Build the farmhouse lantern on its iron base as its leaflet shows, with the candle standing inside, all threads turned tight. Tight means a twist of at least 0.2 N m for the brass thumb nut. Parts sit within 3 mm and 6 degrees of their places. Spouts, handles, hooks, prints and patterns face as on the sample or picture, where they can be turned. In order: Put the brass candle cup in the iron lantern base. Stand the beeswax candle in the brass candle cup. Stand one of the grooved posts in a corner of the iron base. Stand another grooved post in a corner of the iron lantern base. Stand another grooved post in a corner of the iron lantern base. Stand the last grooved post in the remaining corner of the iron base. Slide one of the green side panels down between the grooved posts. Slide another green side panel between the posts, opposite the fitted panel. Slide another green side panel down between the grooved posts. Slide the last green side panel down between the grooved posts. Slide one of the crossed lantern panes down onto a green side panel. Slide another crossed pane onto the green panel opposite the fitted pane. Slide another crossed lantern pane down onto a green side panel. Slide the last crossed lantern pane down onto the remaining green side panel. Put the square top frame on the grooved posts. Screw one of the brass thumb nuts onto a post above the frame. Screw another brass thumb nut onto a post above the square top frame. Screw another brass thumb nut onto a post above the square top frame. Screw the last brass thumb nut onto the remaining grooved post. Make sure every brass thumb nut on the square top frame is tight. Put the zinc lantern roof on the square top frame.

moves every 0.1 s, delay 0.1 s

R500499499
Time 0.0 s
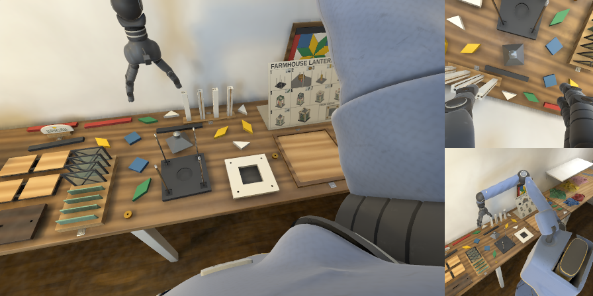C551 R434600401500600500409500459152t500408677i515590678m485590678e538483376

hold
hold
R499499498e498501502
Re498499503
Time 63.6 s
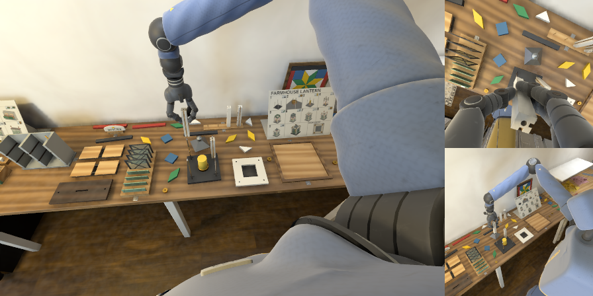C551 R454643407500600500590500543006t500484675i515503676m485521678e551507387

R499501497t500510496i500499500m500485495
hold
hold
hold
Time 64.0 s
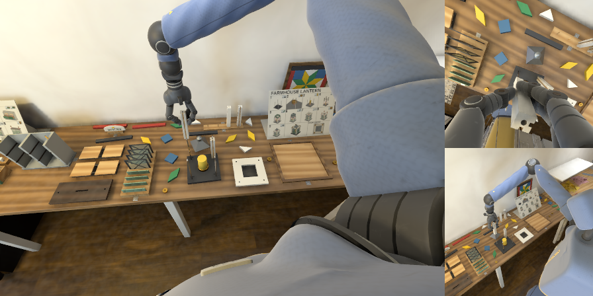C551 R453644405500600500590500544007t500483676i515504676m485521678e549508387

R498500498500499499500
R496502499500497498500
R495504499500497498500
R496503498501497498500e487501500
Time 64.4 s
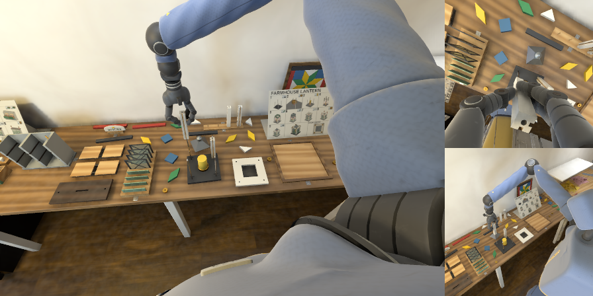C551 R453645405501600500589499546007t500483676i515504676m485521678e547509387

R497503498501497498500e486499499
R496502499500498498500
R498504499500499499500
R499504499
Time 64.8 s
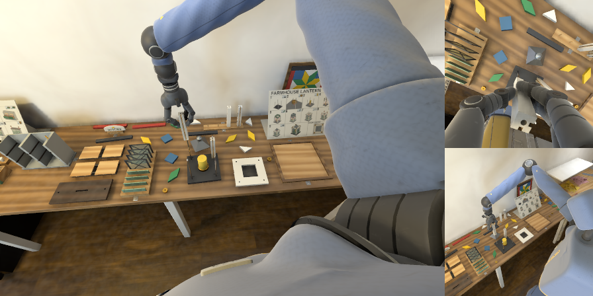C551 R451647405504600500587496549007t500483676i515504676m485521678e542508386

R500498498t500512495i500497499m500483494
Rt500513495
Ri500496499m500482493
hold
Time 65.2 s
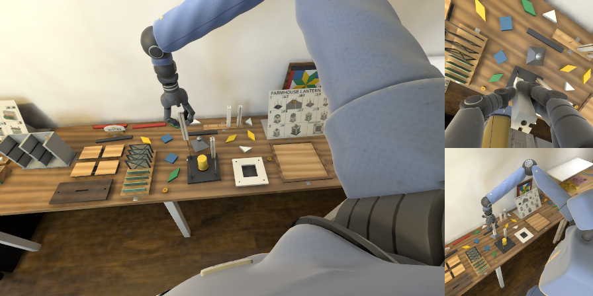C551 R451647405504600500587496550006t500484675i515503676m485521678e542508386

hold
hold
R500499499t500511496i500499500m500484494
R501501499501500500500
R501504499
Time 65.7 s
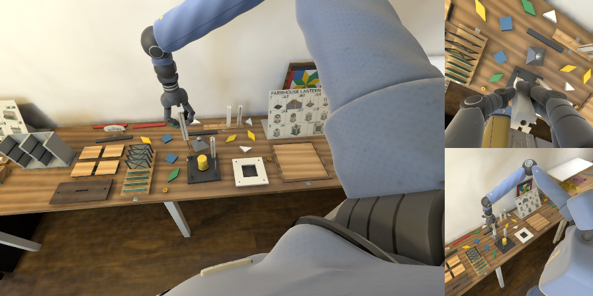C551 R451647406504600500587496549007t500483676i515503677m485521678e542508386

R500498499t500512495i500498499m500483494
hold
Rt500513495
hold
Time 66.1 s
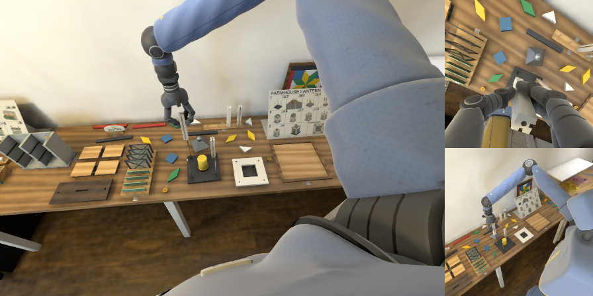C551 R451647406504600501587496549006t500483676i515503677m485521678e542508386

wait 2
R500499498t500511496i500499499m500484494
R500501499501500499500
R500503500501500498500
R500498499500500500500t500513494i500497499m500482493
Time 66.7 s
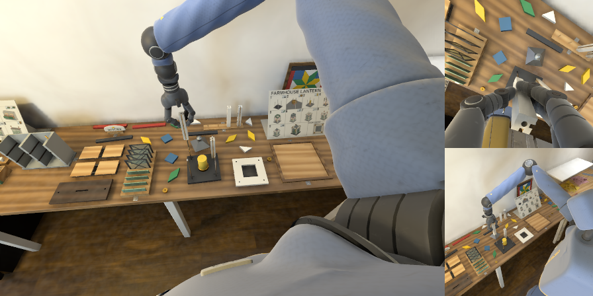C551 R451647406505600501587495549007t500483676i515504677m485521678e542508386

R500498498500500500500m500481493
hold
hold
hold
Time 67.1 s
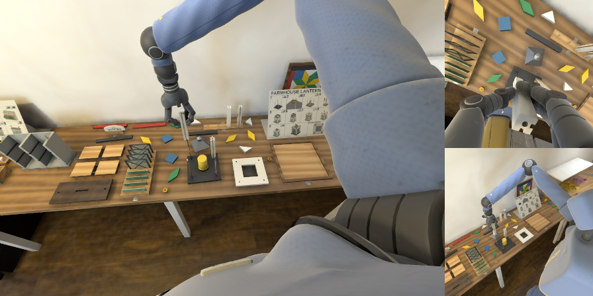C551 R452647406505600501587495549006t500484676i515503677m485521678e541508386

hold
R499499499500500499500t500510496i500499500m500483494
R499501500500501498500
R498503500500501498500
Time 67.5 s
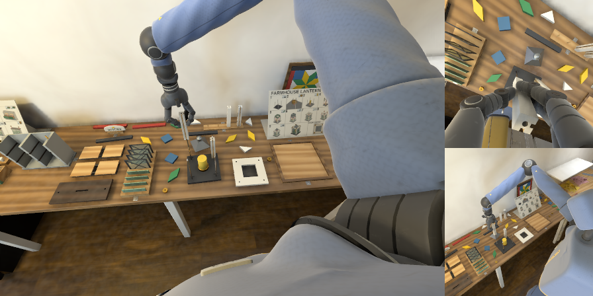C551 R452647406506600501587494549006t500483676i515503677m485521678e541508386

R499498498500500500500t500511495i500499499
R501498498500500500500t500512495i500498499m500482493
hold
hold
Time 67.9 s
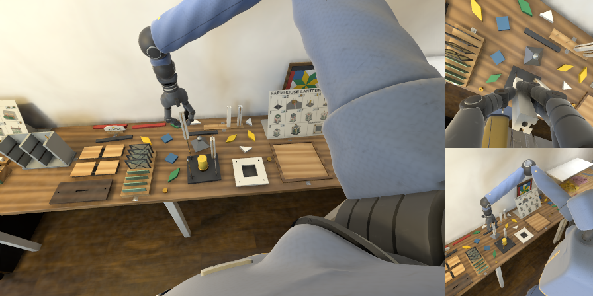C551 R452647406507600501587493549006t500483676i515503677m485521678e540508386

hold
hold
R499499498501500499500t500510496i500499500m500483494
R499501497501499499500
R500503496501499499500
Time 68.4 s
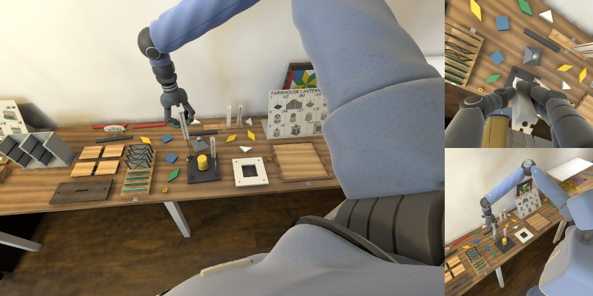C551 R452647406508600502587493549007t500483676i515503677m485521678e539508386

R500498499500500500500t500512495i500498499m500482493
R500498499500500500500t500513495m500481493
hold
hold
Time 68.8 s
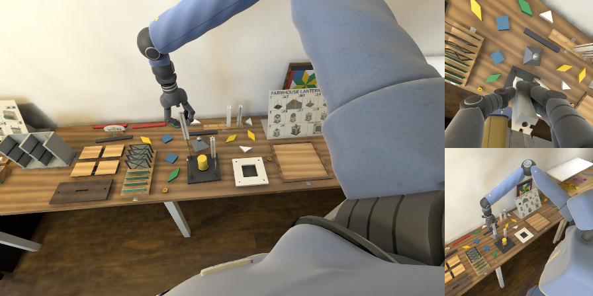C551 R452647406508600502587492549006t500483676i515503677m485521678e539508386

Ri500497499
hold
R500499498t500510496i500500499m500483494
R501501497
R501503496499500500500
R500498499500500500500t500512495i500498499m500482493
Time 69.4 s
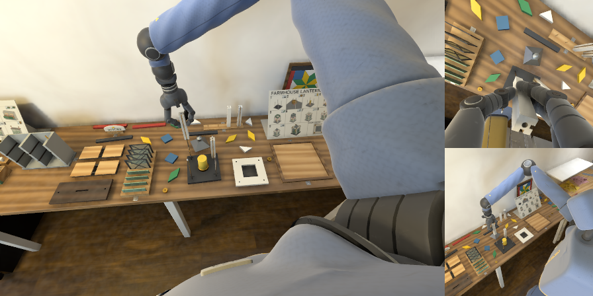C551 R452647406508600502587492549007t500483675i515504676m485521678e539508386

R500498499500500500500t500513495i500497499m500481492
hold
hold
hold
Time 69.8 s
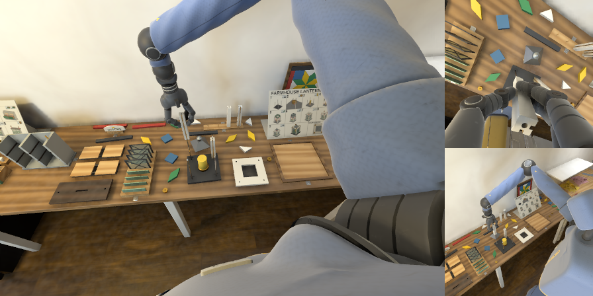C551 R452647405508600501587492549006t500484676i515503676m485521678e539508386

hold
Rt500510496i500500501m500483494
R498500499498500500500
R496501500
